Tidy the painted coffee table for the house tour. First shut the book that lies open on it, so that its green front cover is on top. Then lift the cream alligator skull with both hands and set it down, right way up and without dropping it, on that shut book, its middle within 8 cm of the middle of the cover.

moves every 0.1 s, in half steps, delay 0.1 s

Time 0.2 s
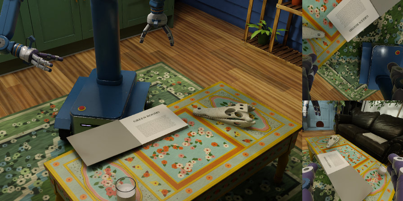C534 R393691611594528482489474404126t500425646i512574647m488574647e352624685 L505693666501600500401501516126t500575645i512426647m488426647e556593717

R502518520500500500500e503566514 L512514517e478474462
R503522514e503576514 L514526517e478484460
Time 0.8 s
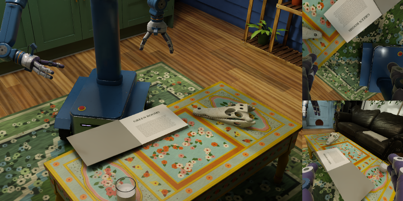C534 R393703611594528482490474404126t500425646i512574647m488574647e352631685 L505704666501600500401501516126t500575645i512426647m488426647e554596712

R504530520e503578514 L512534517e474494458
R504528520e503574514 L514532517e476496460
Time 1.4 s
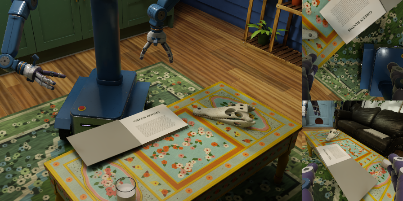C534 R393717611594528482489474404126t500425646i512574647m488574647e352648685 L505718667500600500401500516126t500575645i512426647m488426647e554610711

R504528518e503572512 L511532515e477500464
R504532518e503576514 L511536515e476498462
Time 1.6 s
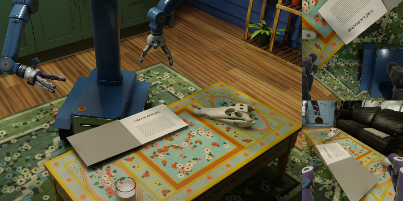C534 R393721611594528482489474404126t500425646i512574647m488574647e352652685 L505722667500600500401501516126t500575645i512426647m488426647e554614711

R504532518e503578514 L511536513e476498462
R504532518e503576514 L511534513e477500464
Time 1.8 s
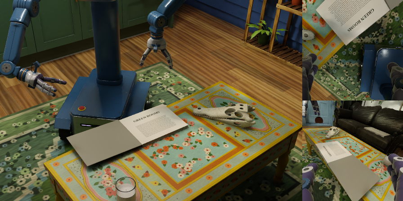C534 R393725611594528482489474404126t500425646i512574647m488574647e352657685 L505726667500600500401500516126t500575645i512426647m488426647e554618711

R504532518e503578514 L511536515e476500462
R504530518e503574514 L509534515e477500464
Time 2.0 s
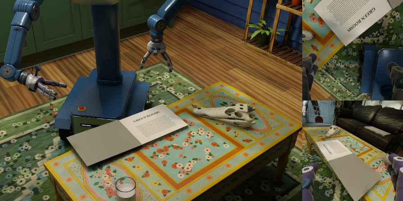C534 R393729611594528482489474404126t500425646i512574647m488574647e352659685 L505730666500600500401500516126t500575645i512426647m488426647e554620711

R504530518e503572512 L509534513e477500464
R503532516e503574512 L511536513e479504466
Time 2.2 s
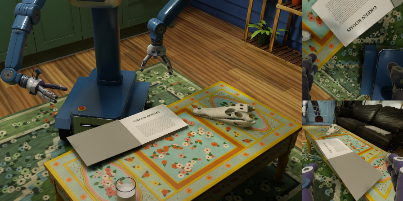C534 R393733611594528482490474404126t500425646i512574647m488574647e352664685 L505734667500600500401500516126t500575645i512426647m488426647e554625711

R503532516e503570510 L511536513e481508470
R503524516e500554504 L509528513e491520485
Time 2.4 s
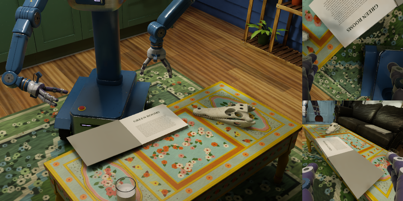C534 R393737611594528482489474404126t500425646i512574647m488574647e352668685 L505738667500600500401500516126t500575645i512426647m488426647e554629711

R503514516e500544504 L509518515e491512487
R501504516 L511506515e486486477
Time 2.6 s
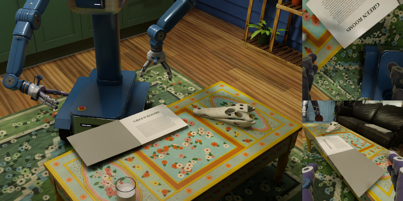C534 R393740611594528482489474404126t500425646i512574647m488574647e352670685 L505742666500600500401500516126t500575645i512426647m488426647e555635713

Le483464469
hold
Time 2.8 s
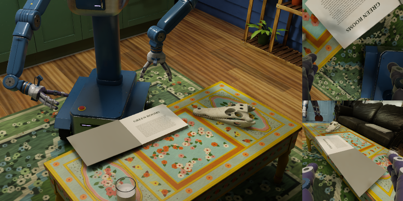C534 R393741611594528482489474404126t500425646i512574647m488574647e352670684 L505742666500600500401500516126t500575645i512426647m488426647e555639714

R503494514
hold
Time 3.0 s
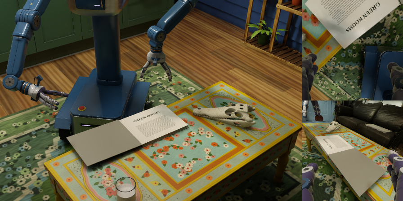C534 R393741611594528482489474404126t500425646i512574647m488574647e352671684 L505742666500600500401500516126t500575645i512426647m488426647e555638714

L511496513t500498500i500502500m500502500
R476490522 L501496494490506499500t500488500i500512500m500512500
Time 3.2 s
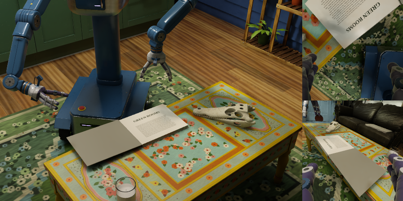C534 R393741611594528482489474404126t500425646i512574647m488574647e352671684 L505743666500600500401500516126t500575645i512426647m488426647e555638714

R439484534 L485498467476516496500t500488500i500512500m500512500
R415478540 L467502447471524495500t500489500i500511500m500511500
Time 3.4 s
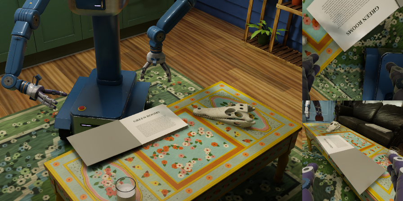C534 R387740614594528482489474404126t500425646i512574647m488574647e348667684 L503743662502600491402504521113t500566646i512436647m488436647e550629705

R412478542 L454504434475528494500t500493499i500511499m500511499
R439484532 L443508427481530494500t500494500i500511500m500511500
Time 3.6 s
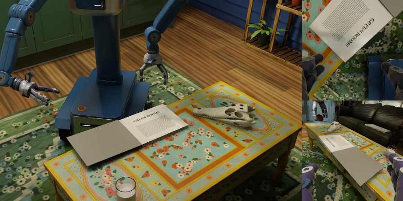C534 R380738617594528481489474404126t500425646i512574647m488574647e345665684 L500743656503599484404507527106t500562646i512439647m488439647e543623698

R476492518 L435512426485532491500t500495500i500511500m500511500
R499496510 L427518430489530489500t500494500i500512500m500512500
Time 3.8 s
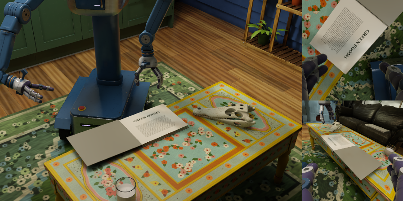C534 R374737619594528481489474404126t500425646i512574647m488574647e340662685 L492744645504597476409514540093t500558646i512448647m488448647e514611677

L418524435489528485500t500493500i500512500m500512500
L410526442485528485500t500492500i500512500m500512500
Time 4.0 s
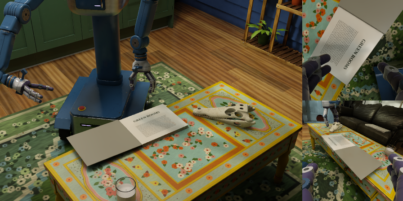C534 R374737619594528482489474404126t500425646i512574647m488574647e340662685 L486745639506596474413518546085t500555646i512453647m488453647e502611673

L406530444481528488500t500491500i500512500m500512500
L403532451479528492500t500491500i500512500m500512500
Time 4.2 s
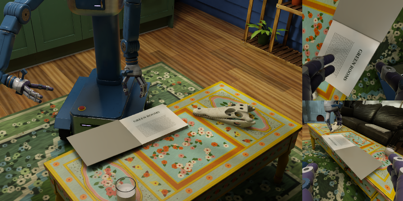C534 R374737619594528482489474404126t500425646i512574647m488574647e340662685 L473749631510593466422528555070t500549646i512462647m488462647e472615667

L404534457477528494500t500491500i500512500m500512500
L400538459474530498500t500491500i500505500m500505500
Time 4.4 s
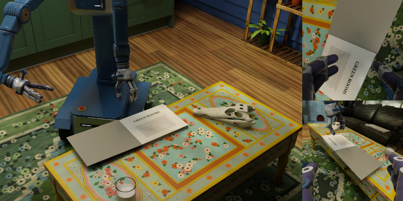C534 R374737619594528482489474404126t500425646i512574647m488574647e340662685 L463752626508590458429535561058t500544646i512469647m488469647e459620668

L400538463474528500500t500489500i500505500m500505500
L399538467472528503500t500488500
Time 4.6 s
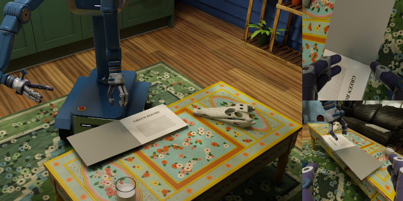C534 R374737619594528482489474404126t500425646i512574647m488574647e340662685 L455756623505587451434539564052t500540646i512471647m488471647e454623668

L399538469472528505500t500495500i500501500m500501500
L399540471471528507500t500492498i500509498m500509498
